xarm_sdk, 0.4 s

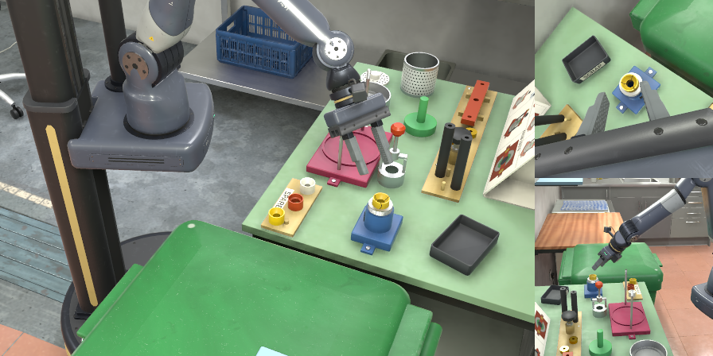R 532 -286 999, 39 -50 -78, -84 -54 -7, 46. Base. Camera 387 -1291 1768, -4 78 -63, 100 6 0
arm.set_servo_cartesian([531.7, -285.6, 999.2, -174.7, -38.8, -60.3])
arm.set_gripper_position(353)
base.move(0.0, 0.0, 0.0)

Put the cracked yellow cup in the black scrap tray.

arm.set_servo_cartesian([533.9, -298.1, 984.2, -179.3, -43.5, -53.7])
base.move(-0.1, -0.1, 0.0)
